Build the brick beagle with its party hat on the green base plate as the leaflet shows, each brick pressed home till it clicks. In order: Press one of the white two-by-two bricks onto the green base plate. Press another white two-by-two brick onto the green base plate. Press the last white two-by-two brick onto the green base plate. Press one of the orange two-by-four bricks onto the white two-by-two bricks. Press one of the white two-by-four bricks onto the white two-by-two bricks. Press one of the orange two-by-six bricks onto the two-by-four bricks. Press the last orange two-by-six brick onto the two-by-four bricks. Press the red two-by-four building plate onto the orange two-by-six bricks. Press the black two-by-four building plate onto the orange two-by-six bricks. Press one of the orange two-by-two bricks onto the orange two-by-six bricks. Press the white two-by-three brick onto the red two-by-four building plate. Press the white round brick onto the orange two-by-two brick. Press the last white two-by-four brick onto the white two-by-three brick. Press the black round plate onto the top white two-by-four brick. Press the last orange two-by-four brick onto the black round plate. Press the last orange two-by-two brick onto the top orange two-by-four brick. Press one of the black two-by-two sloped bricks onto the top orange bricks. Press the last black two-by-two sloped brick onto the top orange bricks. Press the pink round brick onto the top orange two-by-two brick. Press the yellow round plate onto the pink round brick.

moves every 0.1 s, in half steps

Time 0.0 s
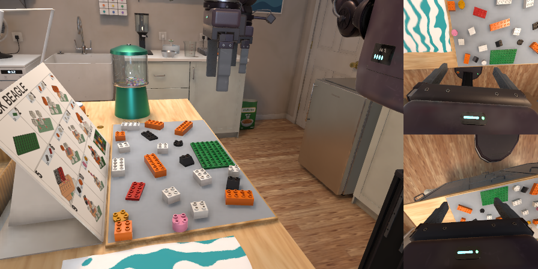C524 R531542470500600500513500401110e594454507 L508533380500600500487500599110e564455329

R503498498 L503498498
hold
R503498501
R502498503498500501500
R503496505497498502500
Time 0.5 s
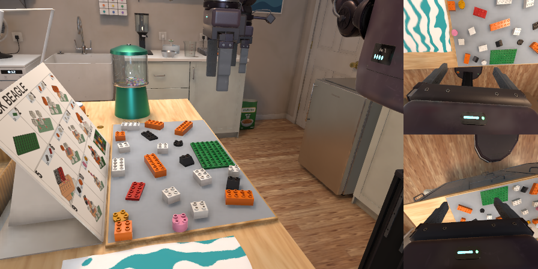C524 R531542470500600499513499401110e594454508 L508533380500600500487500599110e564455329

R503496510495498503500
R504498511495498503500
R503498514493496504500
R503498514491496505500e519514512
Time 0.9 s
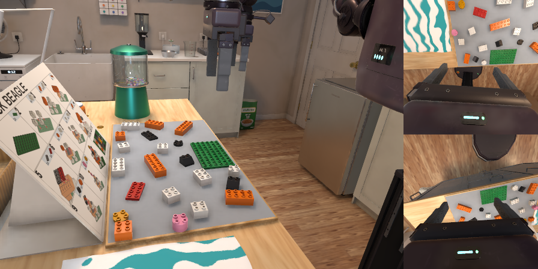C524 R531542473498600495515495401110e598458511 L508533380500600500487500599110e564455330

R503500514490494503500
R505502513489492504500
R504506511487492505500
R505508509487490505500
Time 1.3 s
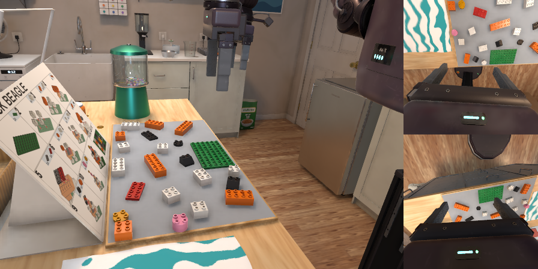C524 R531543476495599485521486403110e603463515 L508533380500600500487500599110e564455329

R505510504485486506500e515540522
R503512498484484509500e510550522
R502514492484482509500e507552521
R500516484483478510500e504552519
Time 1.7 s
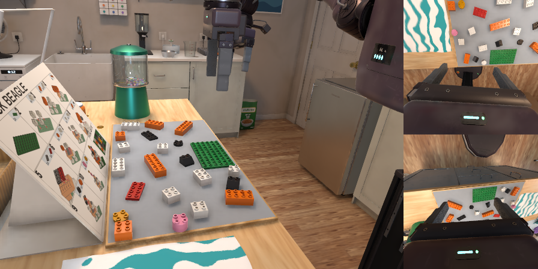C524 R531546476492596472533476409110e607473520 L508533380500600500487500599110e564455329

R498520476481474511500e498556517
R498520469481472511500e490560515
R496518461484470512500e482562513
R493518451485466513500e471564510
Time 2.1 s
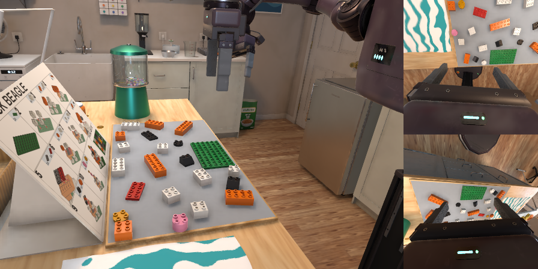C524 R529551469493589456557467424110e606485523 L508533380500600500487500599110e564455329

R493516444484462516500e465564504
R492514438484458516500e460554502
R492510433487456517500
R493508431488454519500
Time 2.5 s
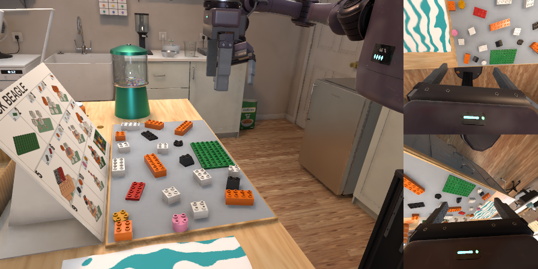C524 R527554455499583444582469452110e598497523 L508533380500600500487500599110e564455329

R493504431491454521500e445534488 Le497502506
R495502431494452522500e441522485
R495498427496446525500e434510480
R496498433499448523500e432500477
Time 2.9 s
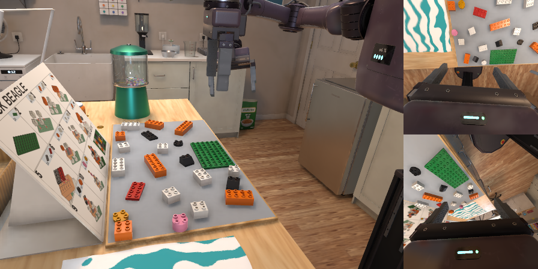C524 R525555440507581441598482487110e586502520 L508533380500600500487500599110e564455329

R498498444501450522500e438490476
R500498452504450523500e438486476
R500494459507452524500e443480473
R497494467510452522500e443468468
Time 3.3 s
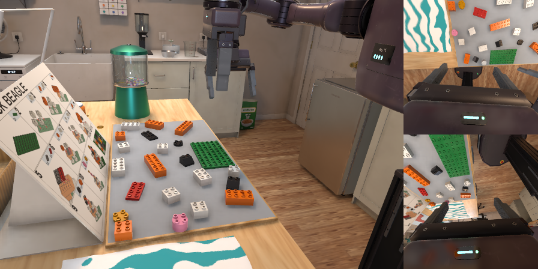C524 R524555430514585448597499525110e574499515 L508533380500600500487500599110e564455329

R495496475513454523500e449460467
R493494483513458523500e460458470
R493494492514460520500e465452467
R491492500517462518500e469446465
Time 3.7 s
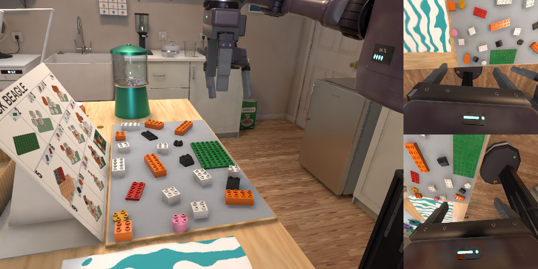C524 R522554428515591462583509556110e565489508 L508533380500600500487500599110e564455329

R489490509520464519500e474448466
R487488514519468517500e480452470
R487486517518472515500e485452469
R484486521518474515500e490450471 L503500498
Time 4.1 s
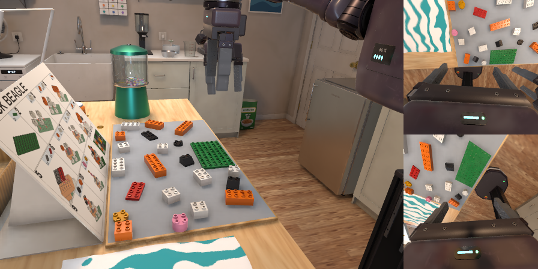C524 R519552431511597477567510573110e561478502 L508533380500600500487500599110e564455329

R483484523517478513500e496452472
R485482522516480512500e497458474
R488482523517482509500e498462476
R488482523514486508500e499466478
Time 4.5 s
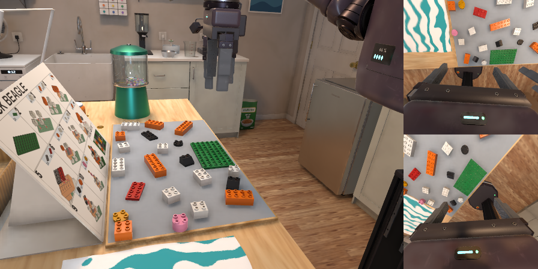C524 R515548437504600492553505585110e562468497 L508533380500600500487500599110e564455329

R489484520511490507500e501472481
R491486517510492506500e500478484
R495488515509492504500e498482485
R498490508506494503500e498486488
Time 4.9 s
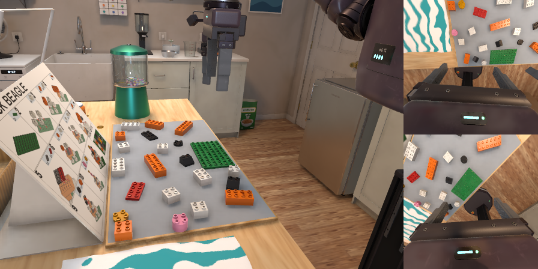C524 R512545441501600499547501588110e563463495 L508533380500600500487500599110e564455329

R500494504504498502500e498492492
hold
hold
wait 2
R504496495
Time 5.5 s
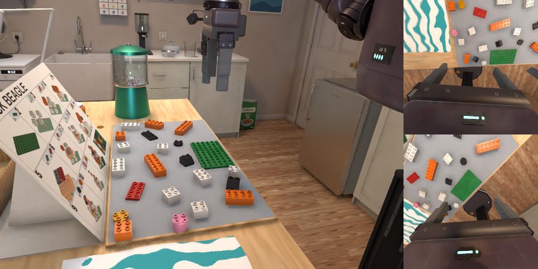C524 R512545442500600500547500588110e563462494 L508533380500600500487500599110e564455329

R506496494
hold
hold
hold
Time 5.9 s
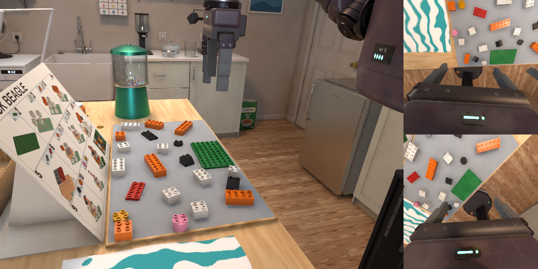C524 R512545441500600500547500588110e563462494 L508533380500600500487500599110e564455329

B501497501
B503490503
B507480506
B510471509
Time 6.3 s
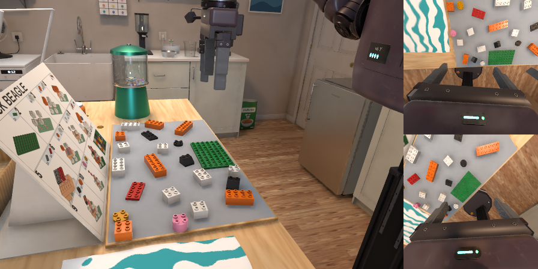C524 R510544444500600500545500589110e560462498 L506533382500600500486500599110e563455333

B513462512
B516455514
B518450515
B518448516
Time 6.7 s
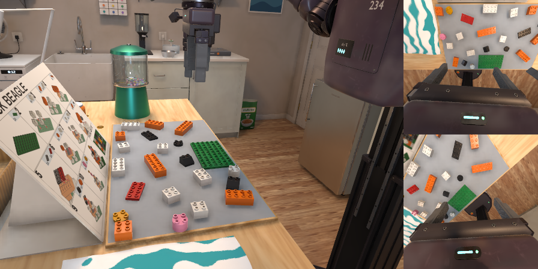C524 R499545457500600500542500591110e547462512 L498533395500600500482500598110e556455348

B519446517
B519446517
B518448516
B516453515
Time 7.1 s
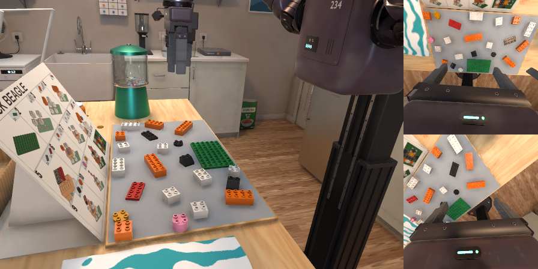C524 R484545472500600500537500593110e529462530 L487533411500600500477500597110e548455366

B514459513
R506496494 B512465511
B509473508
B506483505
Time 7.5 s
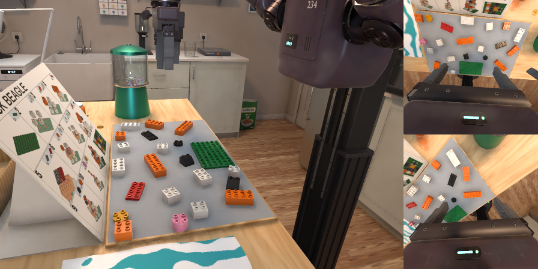C524 R474545483500600500534500594110e517462541 L478533422500600500474500596110e541455378

hold
hold
hold
hold
